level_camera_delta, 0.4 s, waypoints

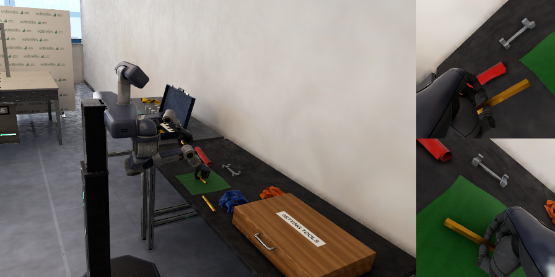R 33 932 1774, -4 100 6, 88 0 48, 2, tips 18 34 107, 18 57 108, 6 45 63, -10 43 56, -22 41 51. L -80 817 1990, 1 100 0, -90 1 -44, 2, tips 18 -33 107, 20 -57 108, 6 -45 63, -10 -43 56, -22 -42 51. Base. Camera 1799, 3 35 94, 100 -8 0

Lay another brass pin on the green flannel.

R500505499500500500498t499508495i501493496m500500500r500500500l501500501 L500499500500500500498t500495497i501507496m500500500r500500500l500500500 B500500500
